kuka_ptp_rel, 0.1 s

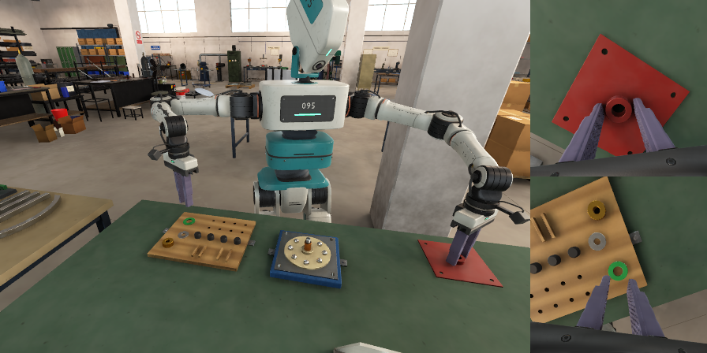R joints 97 102 -99 126 87 -89 72, 289 -446 88, 0 0 -100, -75 -66 0, 28. L joints 81 46 -94 66 -92 79 -138, 559 370 6, 0 0 -100, 37 -93 0, 48. Torso joints 369. Base. Camera 1061 -263 539, -90 10 -43, 11 99 1

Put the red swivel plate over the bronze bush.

L: GRIP(0.4)
